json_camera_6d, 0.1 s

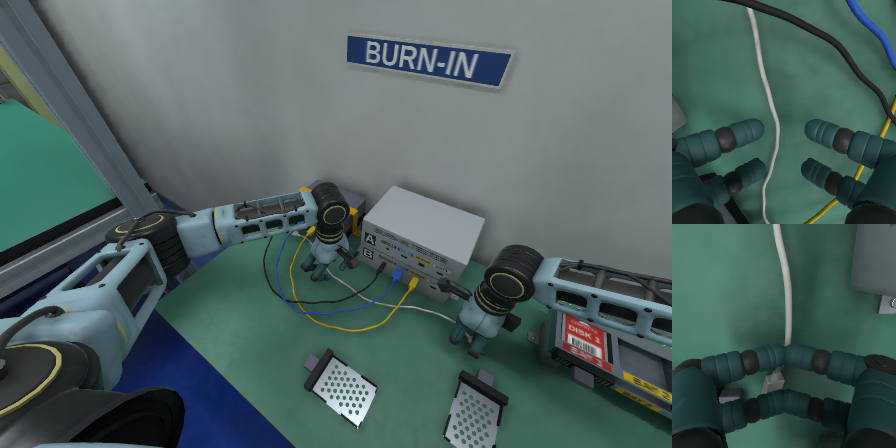R 274 234 549, 0 72 69, 60 -55 58, 0, tips 19 -4 108, 19 7 108, -19 4 102, -19 -5 101. L -14 121 659, 0 72 69, -78 43 -45, 28, tips 19 22 109, 19 -22 109, -19 -22 109, -19 22 109. Base. Camera 573, 0 -72 -70
{"right": {"position": [0.274, 0.234, 0.549], "rotation": [-0.799, -0.418, 0.432, 0.602, -0.552, 0.577], "gripper": 0.000, "thumb": [0.019, -0.004, 0.108], "index": [0.019, 0.007, 0.108], "middle": [-0.019, 0.004, 0.102], "ring": [-0.019, -0.005, 0.101]}, "left": {"position": [-0.014, 0.121, 0.659], "rotation": [0.620, 0.544, -0.566, -0.785, 0.427, -0.449], "gripper": 0.028, "thumb": [0.019, 0.022, 0.109], "index": [0.019, -0.022, 0.109], "middle": [-0.019, -0.022, 0.109], "ring": [-0.019, 0.022, 0.109]}, "base": [0.000, 0.000, 0.000]}

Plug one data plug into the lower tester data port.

{"right": {"position": [0.240, 0.249, 0.501], "rotation": [-0.777, -0.441, 0.449, 0.626, -0.468, 0.624], "gripper": 0.000, "thumb": [0.019, 0.013, 0.091], "index": [0.019, -0.016, 0.080], "middle": [-0.019, -0.011, 0.089], "ring": [-0.019, 0.010, 0.089]}, "left": {"position": [-0.014, 0.121, 0.659], "rotation": [0.620, 0.544, -0.566, -0.785, 0.427, -0.449], "gripper": 0.027, "thumb": [0.019, 0.021, 0.109], "index": [0.019, -0.022, 0.110], "middle": [-0.019, -0.023, 0.109], "ring": [-0.019, 0.022, 0.110]}, "base": [0.000, 0.000, 0.000]}
